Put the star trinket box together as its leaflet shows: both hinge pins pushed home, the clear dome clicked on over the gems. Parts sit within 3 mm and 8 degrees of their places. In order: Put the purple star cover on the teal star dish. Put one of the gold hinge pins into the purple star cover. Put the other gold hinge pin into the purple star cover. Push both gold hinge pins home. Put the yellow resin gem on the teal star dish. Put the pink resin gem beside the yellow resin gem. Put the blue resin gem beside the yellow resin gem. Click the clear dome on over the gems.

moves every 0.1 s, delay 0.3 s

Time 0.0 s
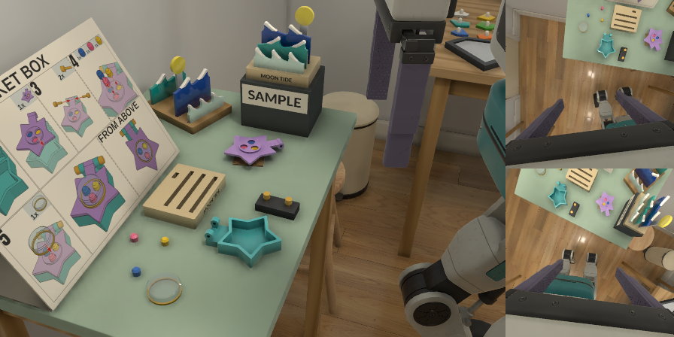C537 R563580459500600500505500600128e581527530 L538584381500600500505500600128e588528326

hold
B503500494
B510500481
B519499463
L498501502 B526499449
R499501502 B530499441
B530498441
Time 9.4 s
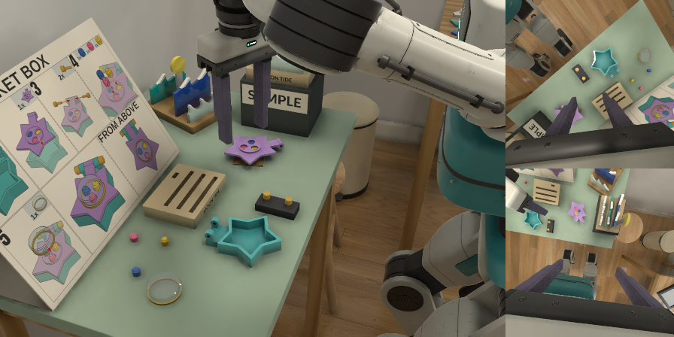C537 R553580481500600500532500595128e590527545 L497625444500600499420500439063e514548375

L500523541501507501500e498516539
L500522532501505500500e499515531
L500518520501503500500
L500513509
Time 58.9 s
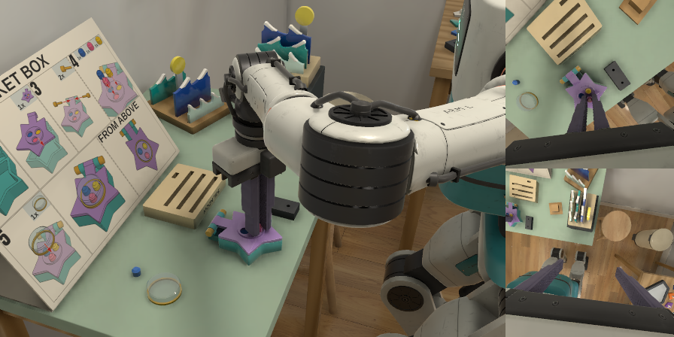C537 R562580509500600500532500595128e608539563 L502650411500600500578500562013e521567340

hold
hold
hold
hold
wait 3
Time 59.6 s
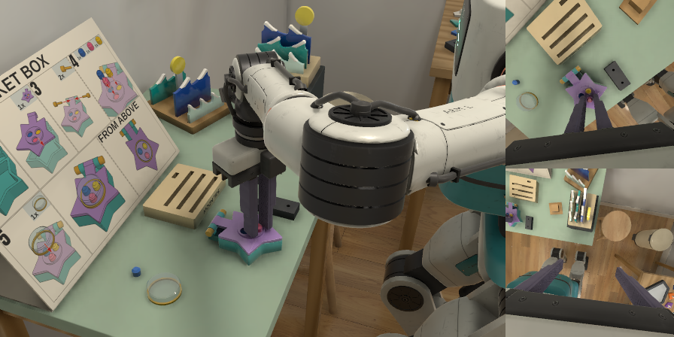C537 R562580509500600500532500595128e608539563 L502650411500600500578500562019e521567340

L500495500
L498490499500500500509
L490484496
L479481492500499500500
L466484488
L455490484e499496503
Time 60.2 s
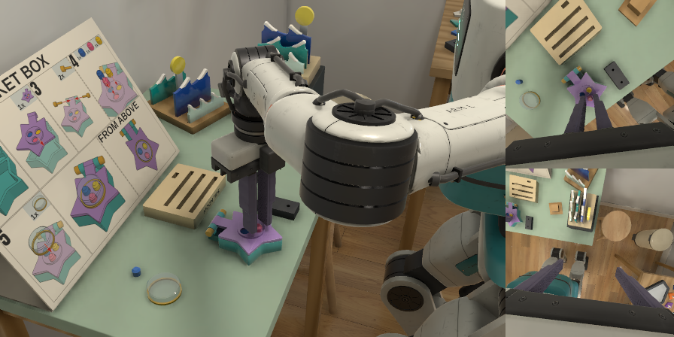C537 R562580509500600500532500595128e608539563 L502647411500600500578500562019e522566340

L449496481499499500500
L447500480
L448506480
L449510482
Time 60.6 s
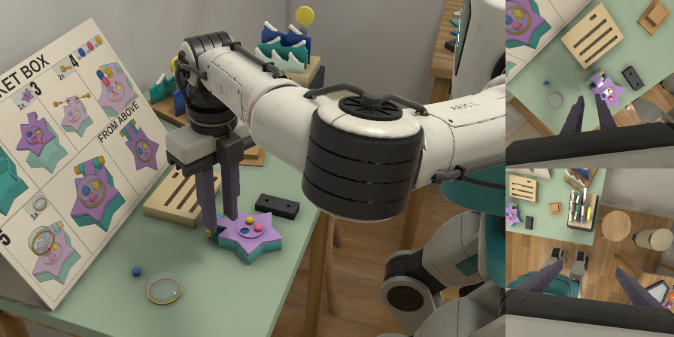C537 R562580509500600500532500595128e608539563 L482641404501600500577499563028e521564341

L458516485
L469521489
L482519493500499502500e494505509
L493514497e497502504
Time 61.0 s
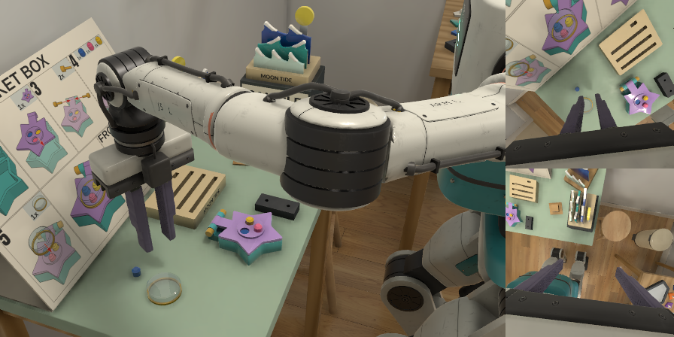C537 R562580509500600500532500595128e608539563 L463644397501600500577499564028e518567346

L498507500
hold
L500501500500500500500
hold
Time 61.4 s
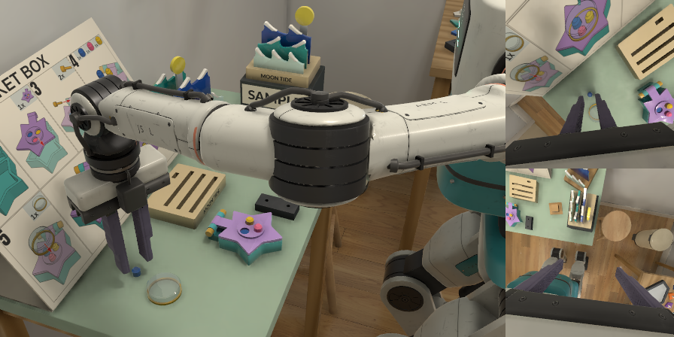C537 R562580509500600500532500595128e608540563 L456651394500600500577500564028e515570350

hold
hold
L501502500
L501505500
L501509499
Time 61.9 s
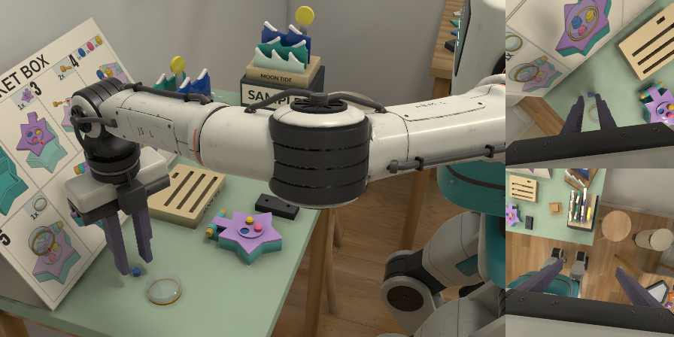C537 R562580509500600500532500595128e608540563 L456652394500600500577500564028e515570350

L501512499
L501510500
L500506500
L500503500
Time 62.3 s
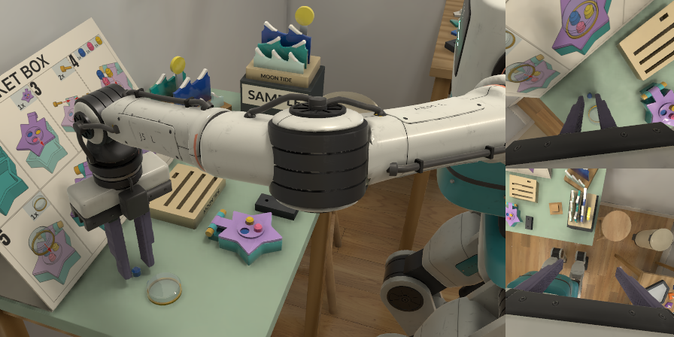C537 R562580509500600500532500595128e608540563 L456655394500600500577500564028e515572350

hold
hold
L500500500500500500482
hold
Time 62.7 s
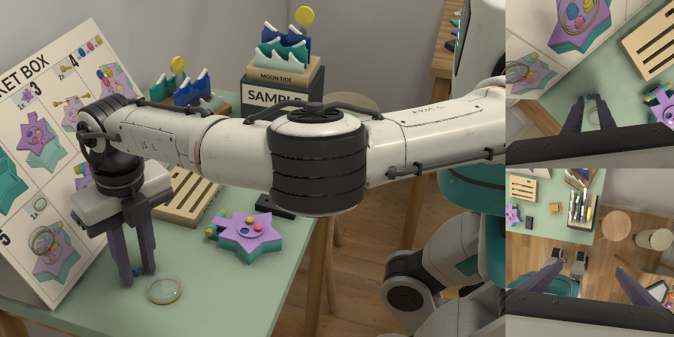C537 R562580509500600500532500595128e608540563 L457657394500600500577500564028e515573350

hold
hold
hold
hold
L500495500
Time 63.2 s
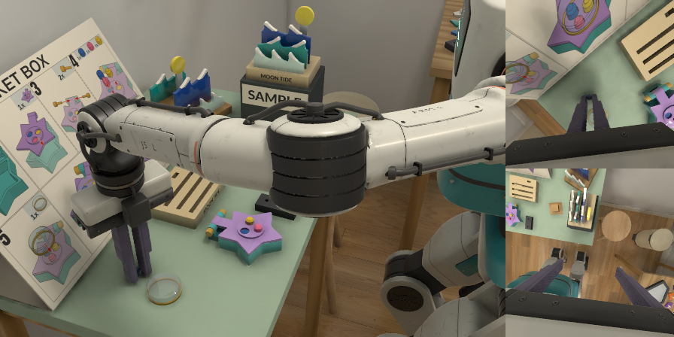C537 R562580509500600500532500595128e608540563 L457657394500600500577500564013e515573350

L500490500500502500500
L502485501500508500500
L506481502500514500500
L512480505500522500500
L519482508500529500500
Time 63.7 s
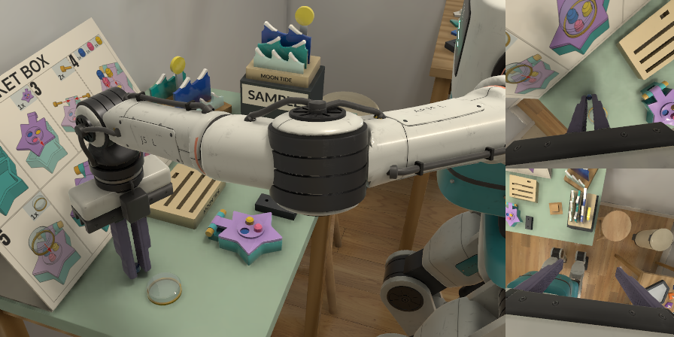C537 R562580509500600500532500595128e608540563 L457653394500600500580500560013e515571349

L527486510499531499500e507490491
L533488513500532499500
L538491515500533499500
L540493516500533499500
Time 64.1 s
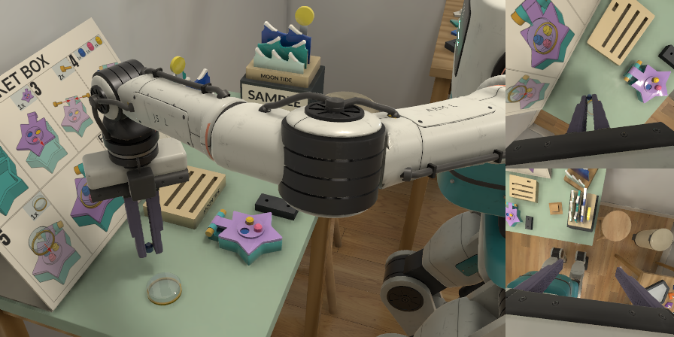C537 R562580509500600500532500595128e608540563 L465645397500600500597501523013e518568345

L540496516500532499500
L538498515500532499500e504497495
L533500513500533499500e503497496
L527503511500532499500e501500498
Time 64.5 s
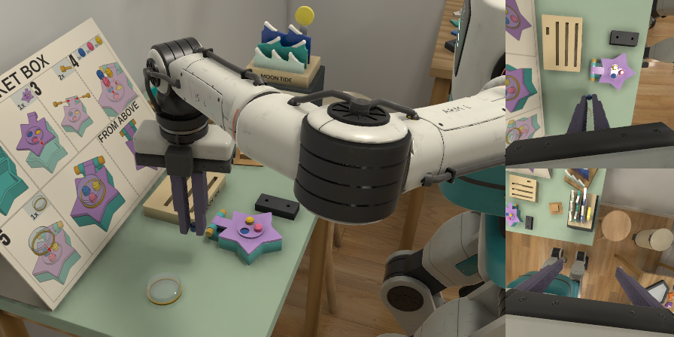C537 R562580509500600500532500595128e608540563 L482642404500600500596500473013e521567341

L519507508500528499500e500501499
L512509505500522499500e499503500
L506509503500514500500
L502507501501507500500
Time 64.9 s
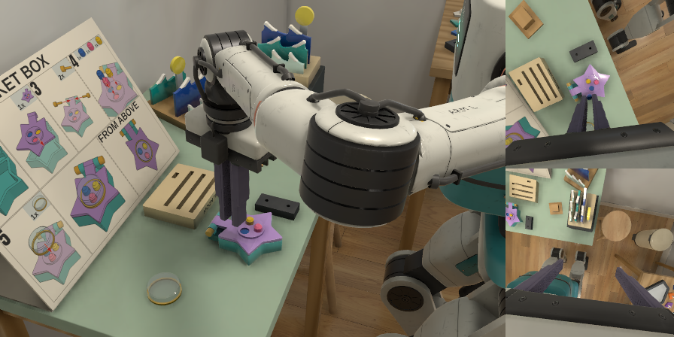C537 R562580509500600500532500595128e608539563 L494643409500600499576500435013e522566340

L501504500
L500501500500500500500
hold
hold
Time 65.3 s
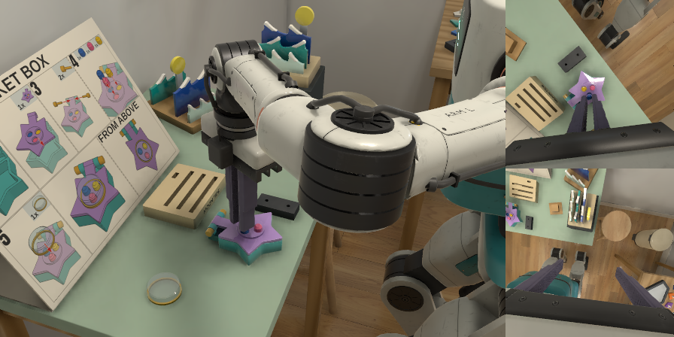C537 R562580509500600500532500595128e608539563 L496646410500600500562500422013e521567340

hold
L499502500
L499504500
L499506500
L500507500
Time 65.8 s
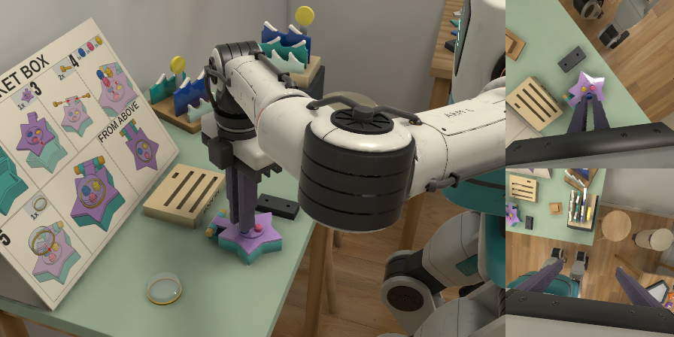C537 R562580509500600500532500595128e608539563 L496646410500600500562500422013e521568340

L500506500
L500505499
L500504500
L500502500
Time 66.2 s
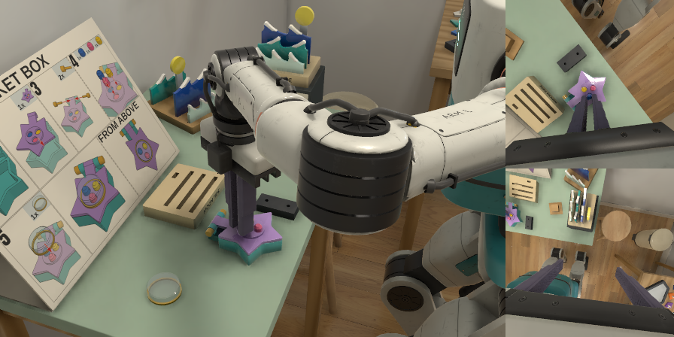C537 R562580509500600500532500595128e608539563 L496649410500600500562500422013e521568340

hold
hold
hold
L500500500500500500510
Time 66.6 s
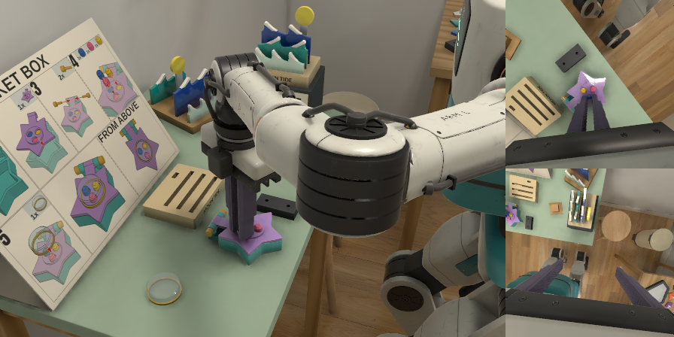C537 R562580509500600500532500595128e608539563 L496650410500600500562500422013e521569340

L500500500500500500506
hold
hold
hold
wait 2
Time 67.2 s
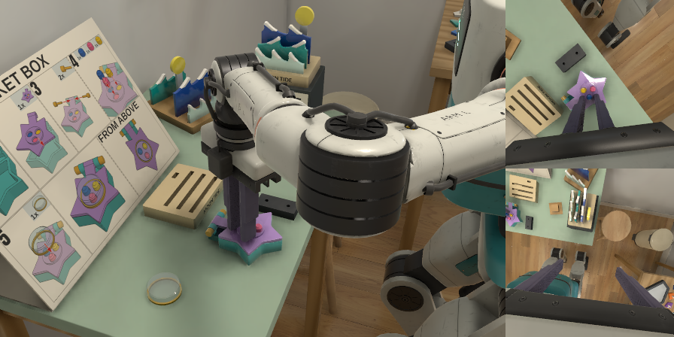C537 R562580509500600500532500595128e608539563 L496650410500600500562500422019e521569340

hold
L499496500
L498491498500499500540
L491487493500495500540
L482487486500490500540
L471491477500484500540
